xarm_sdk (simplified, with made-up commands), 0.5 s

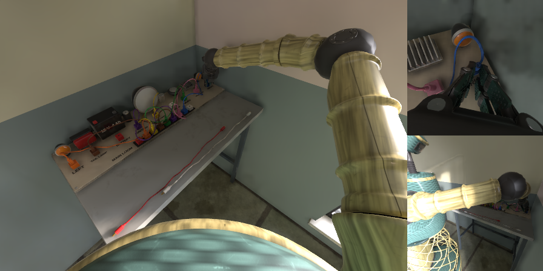R 1033 8 54, 57 10 -81, 17 -98 0, 11. Base. Camera 129 2 567, 68 2 -73, 3 -100 0
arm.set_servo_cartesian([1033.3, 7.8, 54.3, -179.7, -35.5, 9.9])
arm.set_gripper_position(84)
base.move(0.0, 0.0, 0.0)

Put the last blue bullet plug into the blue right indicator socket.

arm.set_servo_cartesian([1032.6, 8.2, 39.2, -179.4, -34.2, 9.7])
arm.set_gripper_position(3)
